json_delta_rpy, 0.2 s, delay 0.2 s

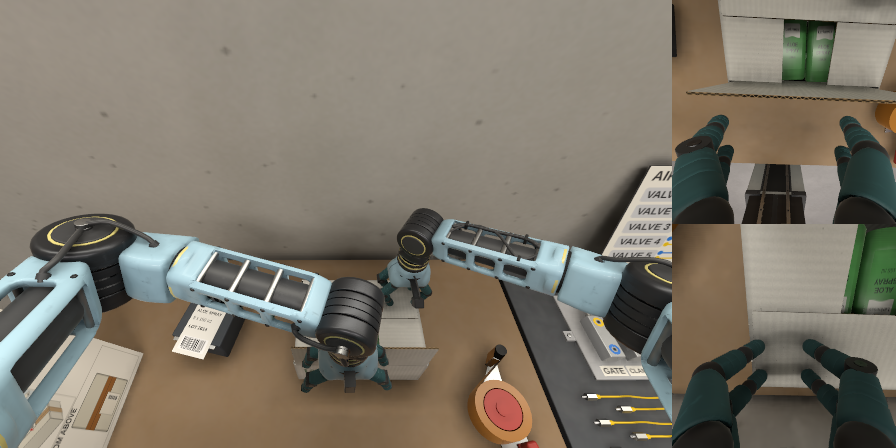R 470 -150 124, 0 0 -100, -3 100 0, 38, tips 19 -27 131, 19 27 131, -19 27 131, -19 -27 131. L 276 -17 213, 0 0 -100, 3 -100 0, 112, tips 18 66 131, 19 -66 131, -19 -66 131, -19 66 131. Base. Head 0 49. Camera 132 -1 756, 66 0 -75, 0 -100 0

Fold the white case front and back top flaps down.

{"right": {"grip": 0.36}, "left": {"position": {"x": 14.8, "y": 0.3, "z": 2.6}}}
